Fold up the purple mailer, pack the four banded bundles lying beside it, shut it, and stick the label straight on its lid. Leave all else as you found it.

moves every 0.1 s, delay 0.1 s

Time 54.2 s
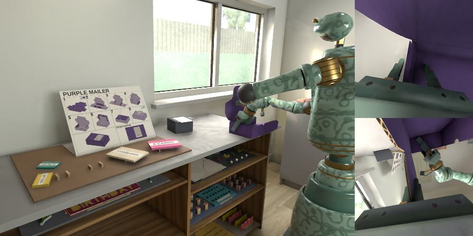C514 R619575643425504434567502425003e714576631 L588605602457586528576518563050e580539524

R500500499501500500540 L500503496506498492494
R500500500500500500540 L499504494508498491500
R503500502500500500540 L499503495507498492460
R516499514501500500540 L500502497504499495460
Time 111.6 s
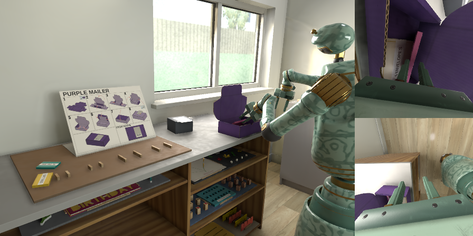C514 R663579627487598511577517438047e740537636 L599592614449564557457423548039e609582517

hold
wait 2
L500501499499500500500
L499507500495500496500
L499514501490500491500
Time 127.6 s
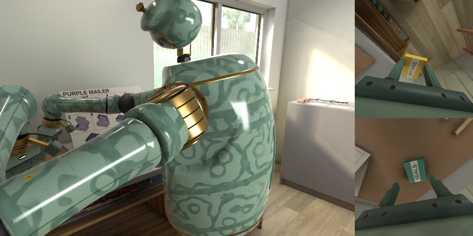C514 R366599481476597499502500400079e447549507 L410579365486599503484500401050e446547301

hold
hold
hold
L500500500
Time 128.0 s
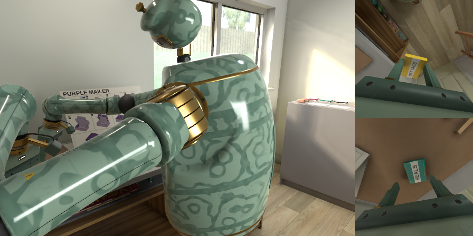C514 R366599481476597499502500400079e447550507 L410579365486599502486500401050e446546301

hold
R501499500
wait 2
R503512496500501500500
R504524493500503500500
R503525495
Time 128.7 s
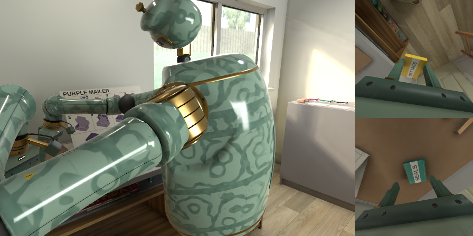C514 R366601480476597499501500400079e447551507 L410579365486599502486500401050e446546301

R501518498
R500509500
R501505500500500500503
R501505500500500500467
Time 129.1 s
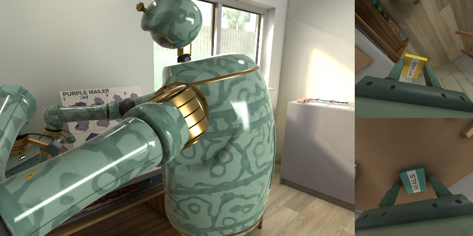C514 R367608479475597500499500400079e448554506 L410579365486599502486500401050e446546301

hold
hold
hold
hold
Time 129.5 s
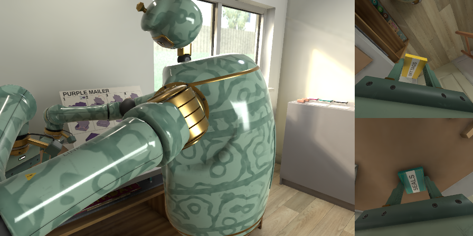C514 R367608479475597500499500400054e448554506 L410579365486599502486500401050e446546301

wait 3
R500493500
R500479500
R500460500
R503449500
R511451502500501499500
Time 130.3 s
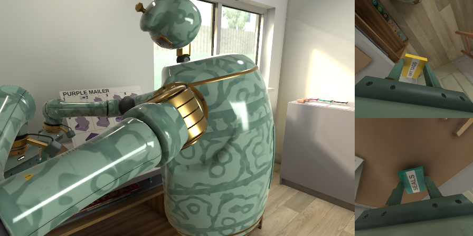C514 R367600479475597500499500400054e447551507 L410579365486599502486500401050e446546301

R521460505
R538474510500502498500
R554485513500504496500
R564493515500504495500
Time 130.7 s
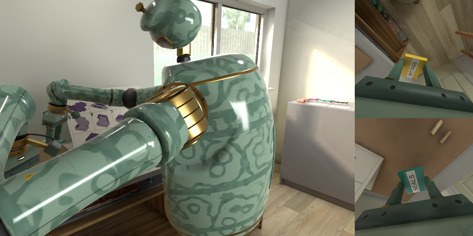C514 R376583481475597500498500400054e450544517 L410579364486599502486500401050e446546301

R568495516499504495500
R570497517499504495500
R570497517499505494500
R569497516500505494500
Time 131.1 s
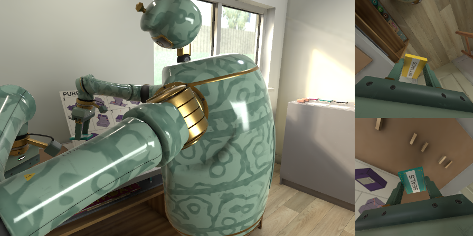C514 R403580487480598501491499400054e466541536 L410579365486599502486500401050e446546301

R563497515500504495500
R541498510
R518499504
R504500500500501498500
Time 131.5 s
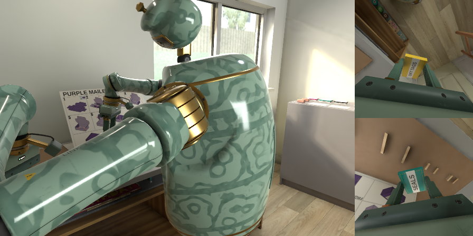C514 R428579493484599502486500401054e482536547 L410579365486599502486500401050e446546301

hold
hold
hold
hold
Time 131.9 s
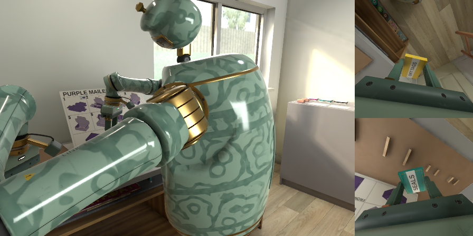C514 R428579493486599502485500401054e482536547 L410579365486599502486500401050e446546301

L501499500
R501494500e502491500 L501494500e502482496
R501485500500500501500e504479500 L501485500e504463494
R502477500e505470499 L501476499500500501500e506456495
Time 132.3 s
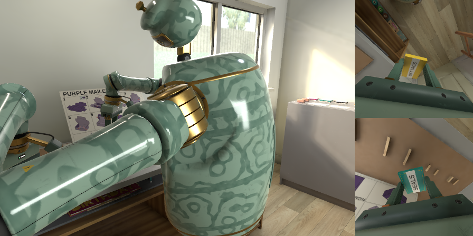C514 R428577493486599502485500401054e483535547 L410577365486599502486500401050e446543300

R502474500e505468498 L502473499e506458497
R500473500e504468498 L500474500e505461499
R500477500e503471497 L500477500e505466500
R500483500e503476497 L500483500e505471500
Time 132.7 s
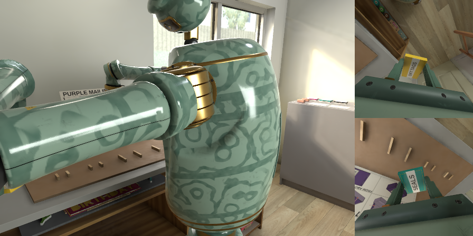C514 R429566493485599502485500401054e485521546 L410566365486599502486500401050e449525299

R500492500e502484498 L500492500e503480500
Le502491499
hold
hold
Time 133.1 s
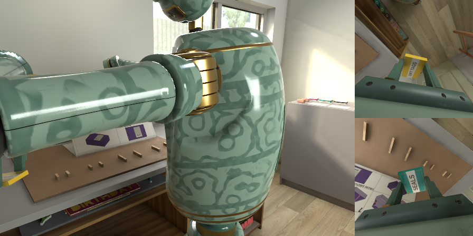C514 R428563493486599502485500401054e486514545 L410563365486599502486500401050e450516299

L501499500
hold
B498498498
R500500500500500499500 B495494494
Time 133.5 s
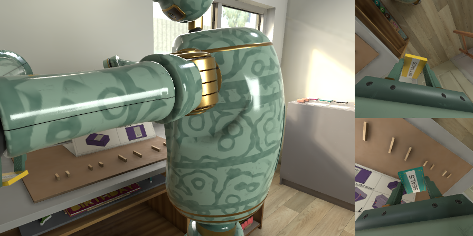C514 R429563493485599502485500401054e486514545 L410563365486599502486500401050e450516299

B490490489
B485485484
B481479479
B477475474
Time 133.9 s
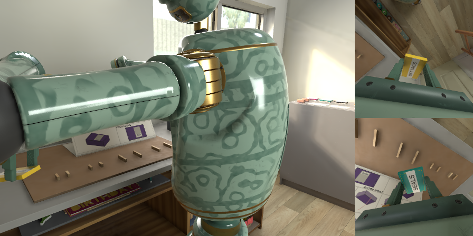C514 R437563501487599503482500402054e494514550 L414563373486599502482500402050e451516305

B473472470
B469468466
B467465464
B465464461
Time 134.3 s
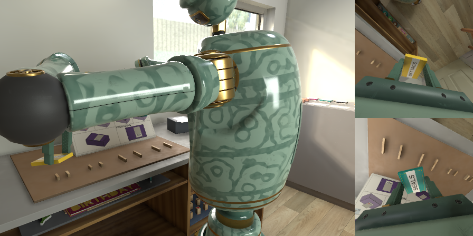C514 R460563521487599504472500404054e519514563 L425563395486599504473500404050e455516322

B463462459
B462461459
B462461459
B463462459
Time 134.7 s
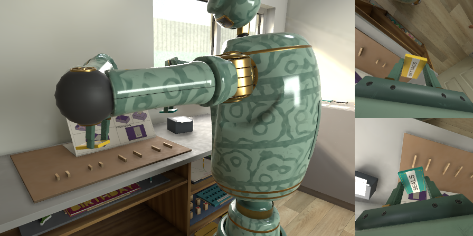C514 R492563542487599505461500408054e556514576 L442563422487599505462500408050e463516346

B464463460
B465465462
B468467465
B471469468
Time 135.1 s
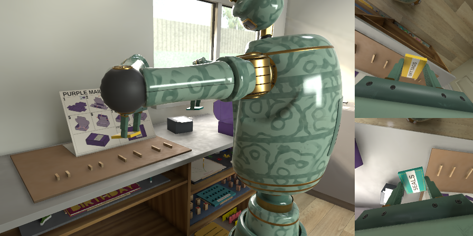C514 R526563559488599507450500413054e593514585 L461563445487599507451500413050e473516367

B475473472
B478477476
B483482481
B487487486
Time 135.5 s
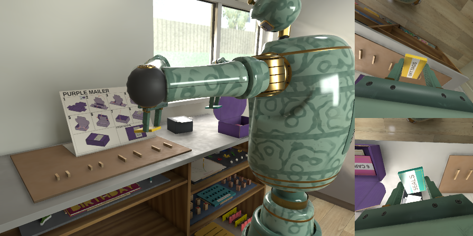C514 R550563568488599508444500417054e621514589 L477563460488599508444499417050e483516382

B492492491
L499501499500500499500 B497496496
B499495497
L499500500 B499490495
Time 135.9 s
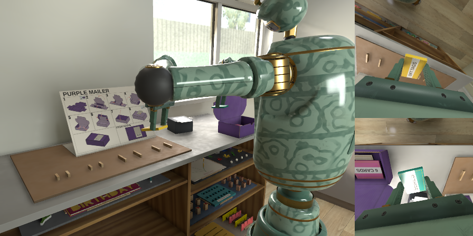C514 R556563570489599508442500419054e630514590 L481563464489599508442500418050e486516387

B497483491
B495475486
R502499501 B494468482
B493462479
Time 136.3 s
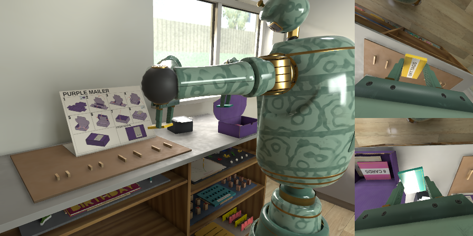C514 R566563577489599509439500421054e639514594 L487563474489599508440500420050e489516395

B492457477
B491453475
B490450472
B490447471
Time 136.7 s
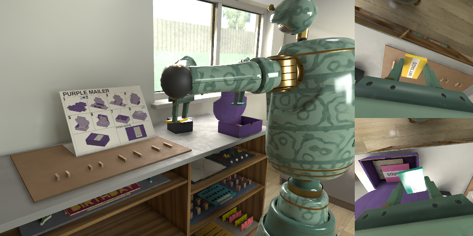C514 R590563594490599509433500425054e662514604 L503563496490599509434500425050e499516416

B490446470
B489446470
B489447470
B490448472
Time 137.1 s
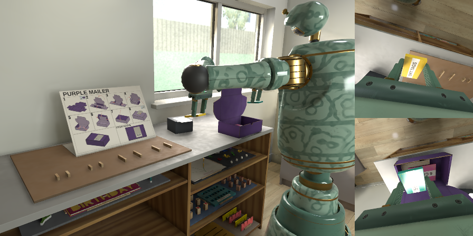C514 R620563611491599510427500432054e693514615 L525563522491599510427500431050e514516442

B491451473
B491455475
B492460478
B493465481
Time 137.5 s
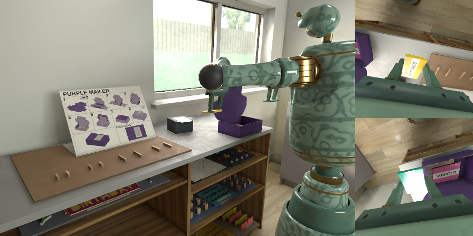C514 R648563624491599511422500438054e722514622 L547563542491599510422500437050e529516465

B495471484
B496478488
B498485492
hold
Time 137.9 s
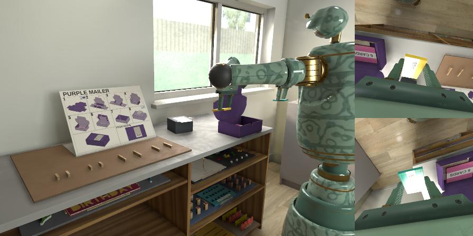C514 R664563630492599511419500441054e740514625 L560563553492599511420500441050e540516478

hold
hold
hold
hold
